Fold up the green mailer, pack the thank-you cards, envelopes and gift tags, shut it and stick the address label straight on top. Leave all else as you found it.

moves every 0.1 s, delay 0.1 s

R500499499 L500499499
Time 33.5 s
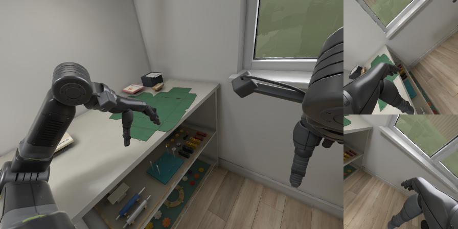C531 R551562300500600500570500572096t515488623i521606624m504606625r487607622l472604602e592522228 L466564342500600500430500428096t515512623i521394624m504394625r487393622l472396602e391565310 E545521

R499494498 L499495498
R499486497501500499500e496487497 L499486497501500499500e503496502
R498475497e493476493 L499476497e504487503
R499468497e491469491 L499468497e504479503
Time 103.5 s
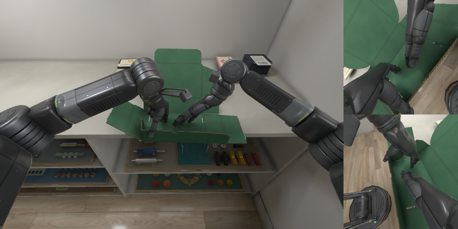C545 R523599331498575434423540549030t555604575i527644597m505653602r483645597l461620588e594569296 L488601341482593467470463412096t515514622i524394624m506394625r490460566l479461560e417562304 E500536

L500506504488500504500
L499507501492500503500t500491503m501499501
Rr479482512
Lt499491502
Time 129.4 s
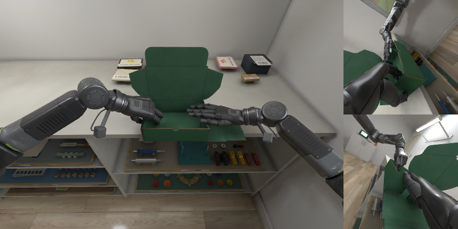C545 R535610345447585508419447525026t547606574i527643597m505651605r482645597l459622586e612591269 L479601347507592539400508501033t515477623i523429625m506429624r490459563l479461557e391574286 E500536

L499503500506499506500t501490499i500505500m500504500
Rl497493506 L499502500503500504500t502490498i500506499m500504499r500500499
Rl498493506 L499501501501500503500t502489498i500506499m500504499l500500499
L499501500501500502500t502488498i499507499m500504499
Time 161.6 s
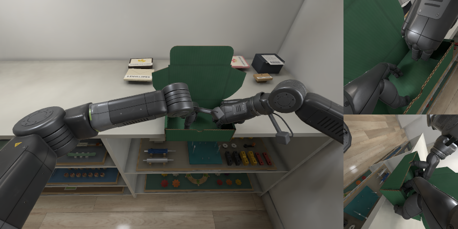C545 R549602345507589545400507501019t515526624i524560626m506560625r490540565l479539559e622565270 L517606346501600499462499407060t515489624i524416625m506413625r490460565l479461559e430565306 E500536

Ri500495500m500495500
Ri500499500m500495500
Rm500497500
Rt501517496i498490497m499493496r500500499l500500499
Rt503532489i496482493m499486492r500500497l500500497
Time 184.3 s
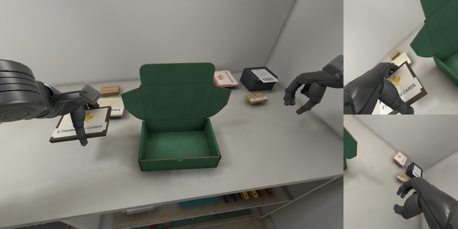C545 R593573336500600495491505599025t515527624i524567625m506566626r490540566l479539560e633548250 L443578320499600502508502400096t515513622i521390621m505391623r488394622l472397603e374552270 E500536

L552499496504501500500
L556500502504501500500e544488550
L556501503504501500500t499491502i501510504r500503501e546474544
L555500502505501500500e546463537
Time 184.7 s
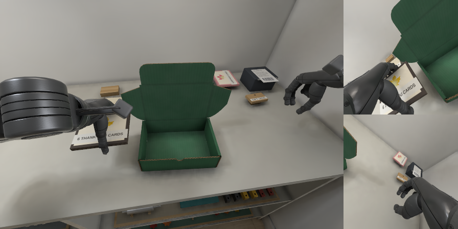C545 R593573336500600495491505599025t515527624i524567625m506566626r490540566l479539560e633548250 L460579318499600506507506400096t515513622i521390621m505391623r488394622l472397603e385551284 E500536

L554500501506501500500e550464533
L554500501506501500500e554466529
L554500502505501500500e557468524
L554500502505501500500e558474520
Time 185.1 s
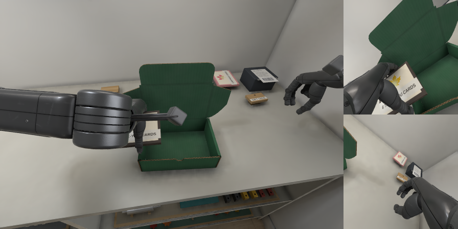C545 R593573336500600495491505599025t515527624i524567625m506566626r490540566l479539560e633548250 L484579319499599514505514401096t515513622i522389622m505391623r488394622l472397603e410535300 E500536

L554500501505501500500e560475515
L554500501505501499500e559481511
L544499501505500499500e549488507
L524499500
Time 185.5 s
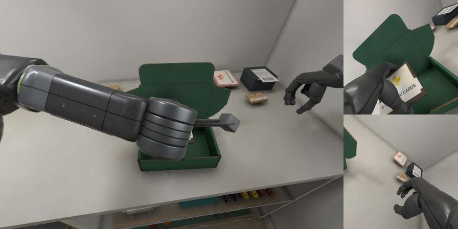C545 R593573336500600495491505599025t515527624i524567625m506566626r490540566l479539560e633548250 L502580320498598520504520402096t515513622i522389622m505391623r488394622l472397603e427528303 E500536

R498498499 L506499499501500500500
L498499499
hold
Lt500491502i499511503r500504501
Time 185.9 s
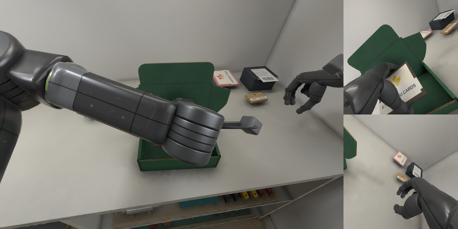C545 R593572336500600495491505599025t515527624i524567625m506566626r490540566l479539560e632548250 L508579320499598522505522403096t515513622i522389622m505391623r488394622l472397603e434527304 E500536

hold
L499501501501500500500
L499504504502500500500
L498508506503500500500
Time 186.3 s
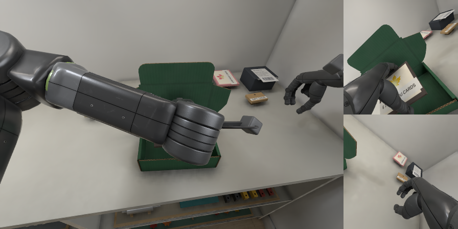C545 R593572336500600495491505599025t515527624i524567625m506566626r490540566l479539560e632548250 L508580321499597522505522403096t515512622i521391622m505391623r488394622l472397603e434527304 E500536

L499511506
L499514504
L499516501500499500500
L499518499498499500500
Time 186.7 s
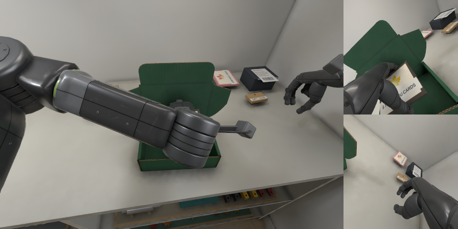C545 R593572336500600495491505599025t515527624i524567625m506566626r490540566l479539560e633548250 L508584323499597525505525403096t515512622i521390621m505391623r488394622l472397603e434530305 E500536

L499521499495500500500e502510502
L499522499493500499500
L499523499492500499500
L499525499491500499500
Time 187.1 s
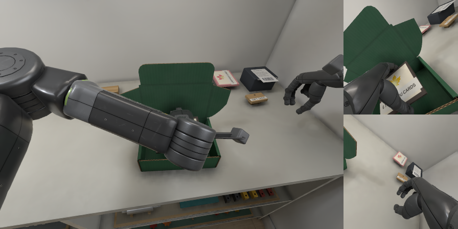C545 R593573336500600495491505599025t515527624i524567625m506566626r490540566l479539560e632548250 L508593323499598520505520402096t515512623i521390621m505391623r488394622l472397603e434534306 E500536

L499525499492500499500
L499523499494500499500
L499517498
L499511499
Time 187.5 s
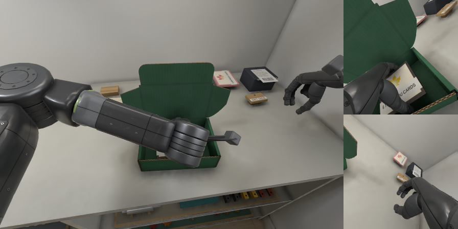C545 R593573336500600495491505599025t515527624i524567625m506566626r490540566l479539560e633548250 L508602323500600509505509401096t515512623i521390621m505391623r488394622l472397603e433541307 E500536

hold
hold
hold
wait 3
L498498499t498491502r501504501
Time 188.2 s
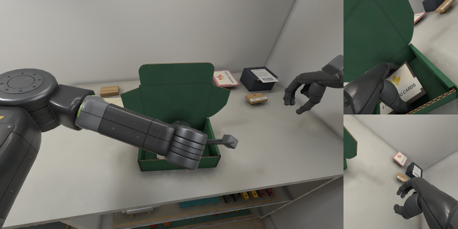C545 R593573336500600495491505599025t515527624i524567625m506566626r490540566l479539560e633548250 L508606323500600509505509401096t515512623i521390621m505391623r488394622l472397603e433543307 E500536

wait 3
Lt499492502i500508503
Lt500497501i500503501r500501500
Lt501500500i500499500r500499500
Lt500501500i500499499m500498499r500498499
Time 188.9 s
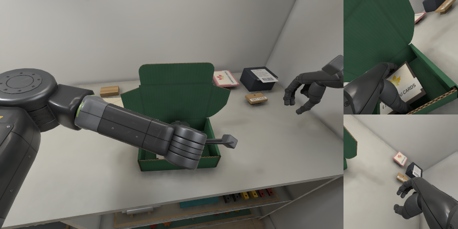C545 R593573336500600495491505599025t515527624i524567625m506566626r490540566l479539560e633548250 L508605323500600509505509401096t515514622i521390621m505391623r488394622l472397603e433543307 E500536

Lt500501500i500499499m500497498r500498499l500498499
Lt500501500i500499499m500496498r500498499l500497498
L499498499m500496498r500498499l500497498
L499494499t500502499i499500500m500496498
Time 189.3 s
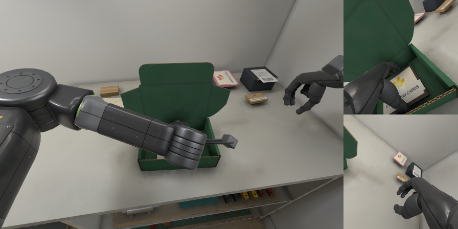C545 R593573336500600495491505599025t515527624i524567625m506566626r490540566l479539560e633548250 L508605323500600509505509401096t515515622i521388620m505390622r488391621l472396602e433543307 E500536

L499490499501500500500t500503499i500502501m500496498
L499484499503500500500t500503499i500500501m499497500l499496498e503488499
L500480499504500501500t500502499i500503502m499501502e503485499
L500474499506500501500e504481498
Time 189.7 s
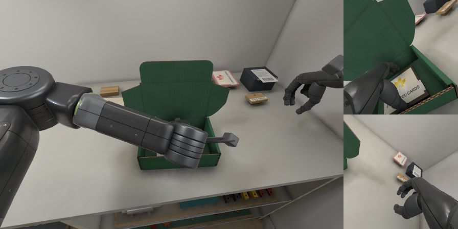C545 R593573336500600495491505599025t515527624i524567625m506566626r490540566l479539560e633548250 L508602323500599510505510401096t515515622i521388621m504387620r488390620l472395602e433541307 E500536

L499470499507500500500t500498500i500502500m500499499
L499467499507500500500t500500499i500501500m500502501
L499464498506500500500
L500462490500500500500
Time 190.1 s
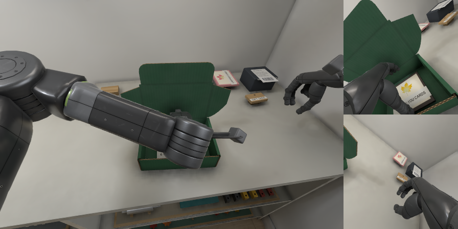C545 R593573336500600495491505599025t515527624i524567625m506566626r490540566l479539560e632548250 L508592323499598518505518402096t515514621i521391622m504388622r488390620l472392600e434534306 E500536

L500463483494500500500t500501500
L500474485493500500500e499485496
L499488492496500500500
hold
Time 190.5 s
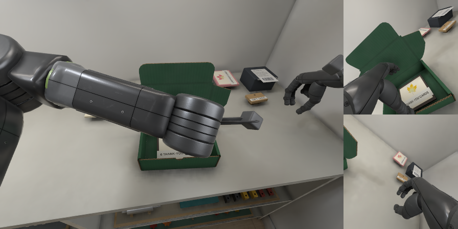C545 R593573336500600495491505599025t515527624i524567625m506566626r490540566l479539560e633548250 L509579319499599515505515401096t515516621i521391622m504390623r488390620l472392600e433527305 E500536

L499499499
hold
L490499499499500500500t500506497i500493497m500494497r499493496l500495496
L470499497498500500500t500509494i500490494m500490494r500491494l500493494
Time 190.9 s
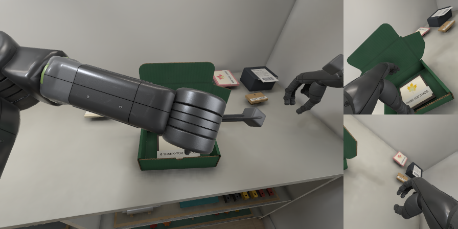C545 R593572336500600495491505599025t515527624i524567625m506566626r490540566l479539560e633548250 L509578318499599514505514401096t515516621i521391622m504390623r488390620l472392600e433526304 E500536

L450500496496500499500t500508495i500492495r500492495l500493494
L441500496495500499500t498504497r500496497e439505483
L440501496495500500500t500501499
L442500495495500500500
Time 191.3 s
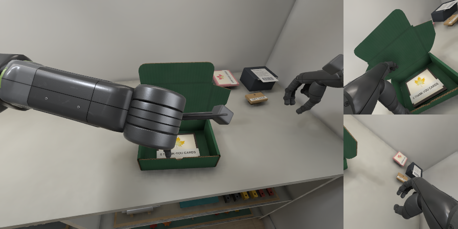C545 R593573336500600495491505599025t515527624i524567625m506566626r490540566l479539560e632548250 L494579317500600509505509401096t515525616i521382616m504381617r488381614l472384593e416529301 E500536

L443501495495500500500
L443499496495500500500
L442500497496500500500t500501500e445512457
L442501498497500500500e449512452
